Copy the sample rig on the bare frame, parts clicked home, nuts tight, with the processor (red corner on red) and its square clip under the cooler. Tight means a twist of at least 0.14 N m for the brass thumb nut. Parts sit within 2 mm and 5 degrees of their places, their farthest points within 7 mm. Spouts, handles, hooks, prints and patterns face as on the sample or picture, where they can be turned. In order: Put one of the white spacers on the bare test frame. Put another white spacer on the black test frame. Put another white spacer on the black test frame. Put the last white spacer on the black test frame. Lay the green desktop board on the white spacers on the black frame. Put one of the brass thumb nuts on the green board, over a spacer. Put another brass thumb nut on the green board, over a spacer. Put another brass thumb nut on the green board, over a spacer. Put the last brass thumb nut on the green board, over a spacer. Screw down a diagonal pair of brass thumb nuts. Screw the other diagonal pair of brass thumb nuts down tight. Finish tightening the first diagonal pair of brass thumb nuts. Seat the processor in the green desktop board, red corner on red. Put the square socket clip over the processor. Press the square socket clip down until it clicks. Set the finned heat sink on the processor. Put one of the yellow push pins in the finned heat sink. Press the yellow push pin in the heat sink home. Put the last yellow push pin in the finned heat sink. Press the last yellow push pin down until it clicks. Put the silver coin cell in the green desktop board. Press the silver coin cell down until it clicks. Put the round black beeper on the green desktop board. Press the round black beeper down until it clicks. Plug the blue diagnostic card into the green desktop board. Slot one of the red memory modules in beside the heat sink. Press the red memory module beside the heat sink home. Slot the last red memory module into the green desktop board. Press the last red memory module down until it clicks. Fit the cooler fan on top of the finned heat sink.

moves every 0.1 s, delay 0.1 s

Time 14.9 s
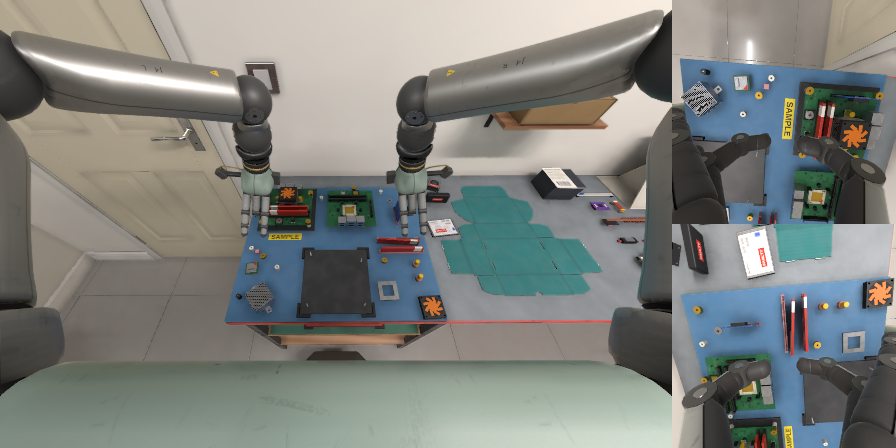C554 R551623356517598500500500400026t500477629i523602629m500521631r477602629e585515311 L446622356482598500501500600026t500523629i523397629m500479631r477403634e408520312 E500554

R500499499
hold
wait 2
R501499498
hold
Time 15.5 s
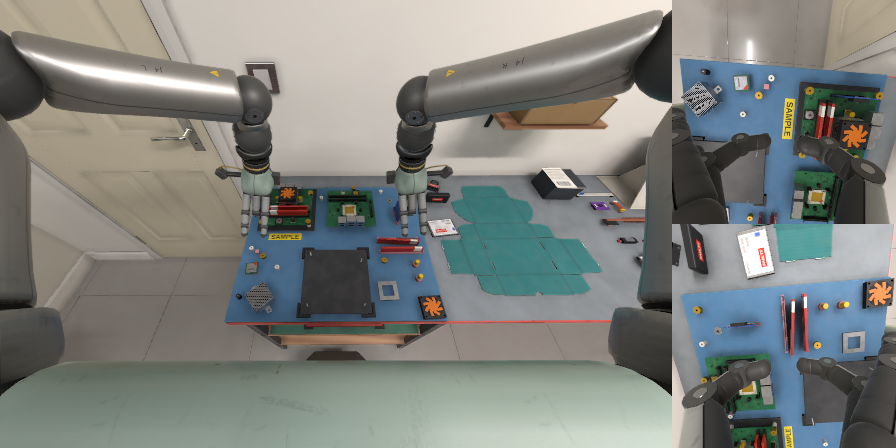C554 R551623356517599500500500400026t500477629i523602629m500521631r477602629e585515311 L446622356482598500501500600026t500523629i523397629m500479631r477403634e408520312 E500554

R501499499
hold
hold
L501504494500497499500t500501500
L502510488500493497500
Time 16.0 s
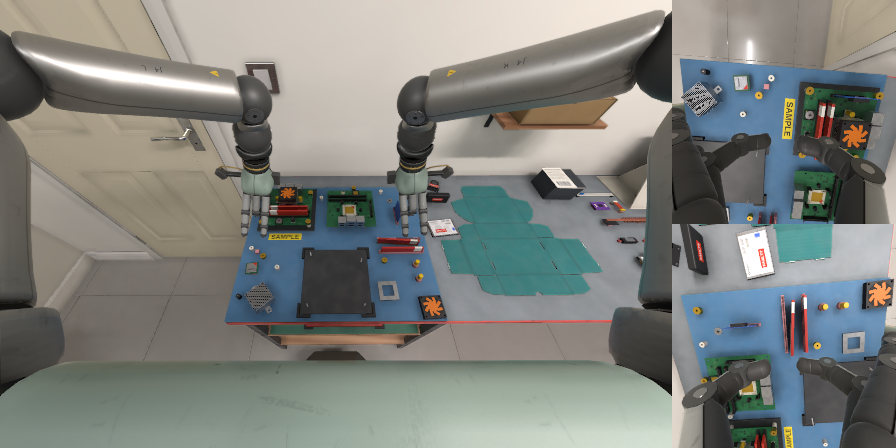C554 R551622356517599500500500400026t500477629i523602629m500521631r477602629e585515311 L446622356482598500500500600026t500523629i523397629m500479631r477403634e408520312 E500554

L504519477499488495500
L506528468499482494500
L507537459500477492500
L508543453501474491500
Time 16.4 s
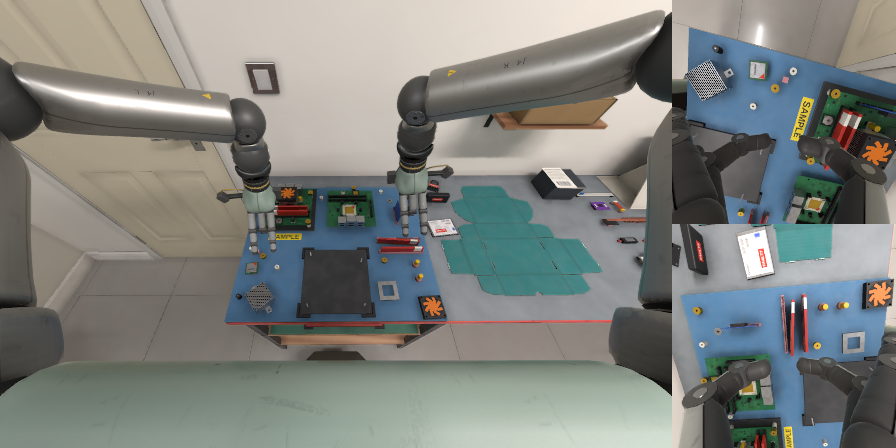C554 R551622356517599500500500400026t500477629i523602629m500521631r477602629e585515311 L448633345490599496479502598027t500523629i523397629m500479631r477403634e402526312 E500554

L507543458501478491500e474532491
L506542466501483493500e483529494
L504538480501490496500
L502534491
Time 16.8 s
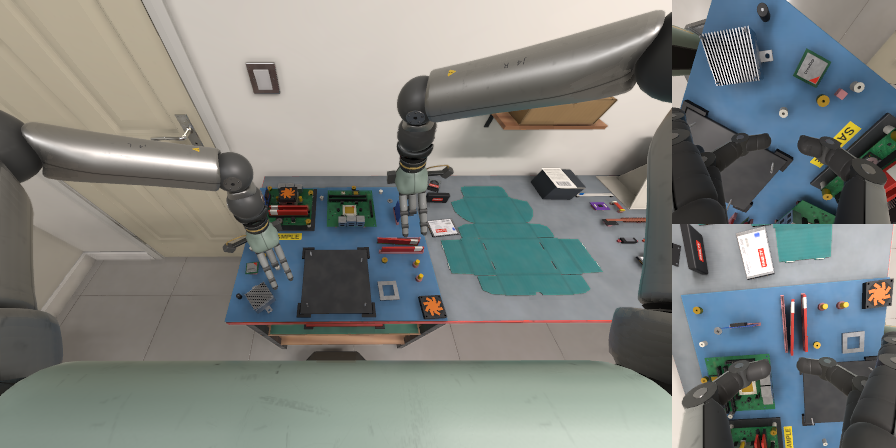C554 R551622356517599500500500400026t500477629i523602629m500521631r477602629e586515311 L452651330503600496451505587027t500523629i523397629m500479631r477403634e391540309 E500554

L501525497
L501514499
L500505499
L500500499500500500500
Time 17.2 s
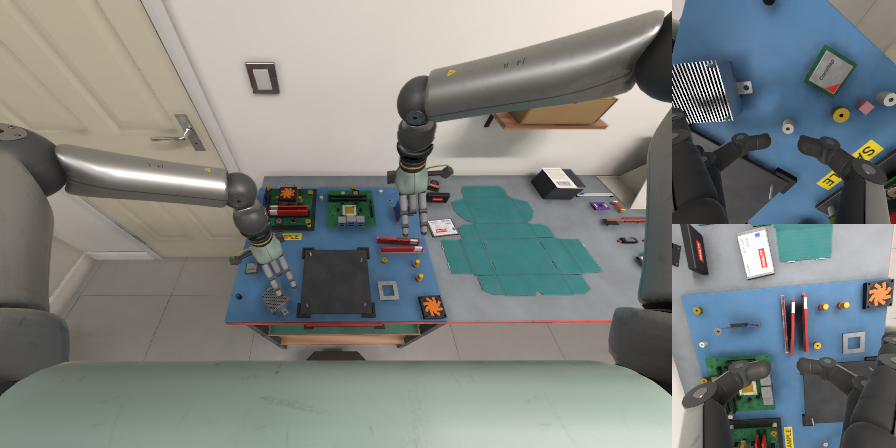C554 R551623356517599500500500400026t500477629i523602629m500521631r477602629e585515311 L452661328503600496450505586027t500523629i523397629m500479631r477403634e392547309 E500554

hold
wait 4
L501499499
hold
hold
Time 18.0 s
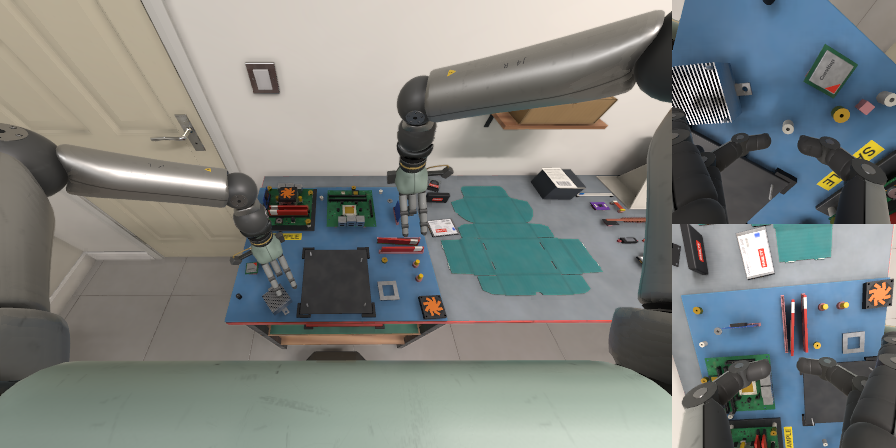C554 R551622356517599500500500400026t500477629i523602629m500521631r477602629e585515311 L452661329503600496450505587027t500523629i523397629m500479631r477403634e392547310 E500554

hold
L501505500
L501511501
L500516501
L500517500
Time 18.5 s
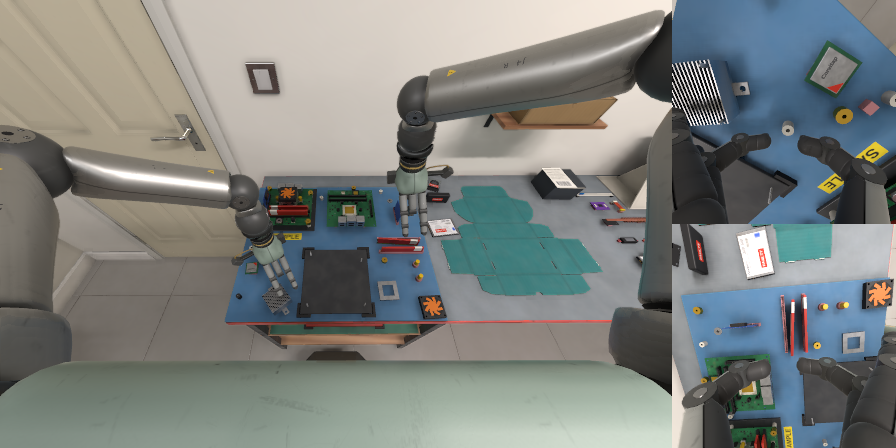C554 R551622356517599500500500400026t500477629i523602629m500521631r477602629e585515311 L452663329503600496450505587027t500523629i523397629m500479631r477403634e393549310 E500554

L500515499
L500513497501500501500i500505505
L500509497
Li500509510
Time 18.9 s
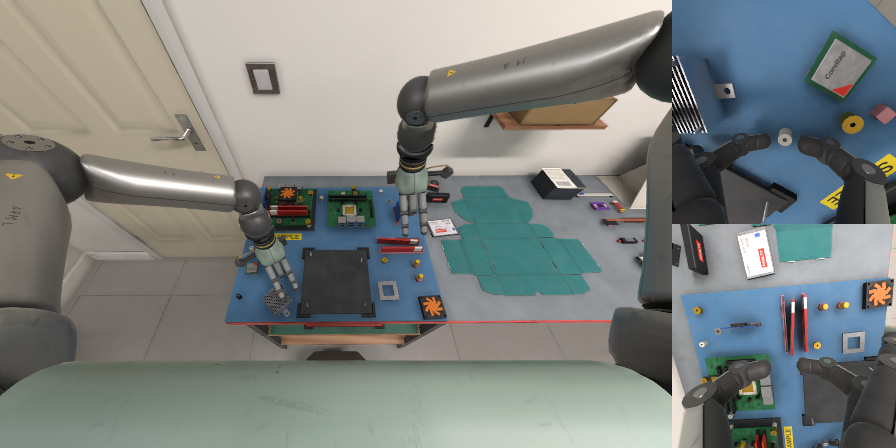C554 R551623356517599500500500400026t500477629i523602629m500521631r477602629e585515311 L452668330504600493450508586027t500523629i523388620m500479631r477403634e394552311 E500554

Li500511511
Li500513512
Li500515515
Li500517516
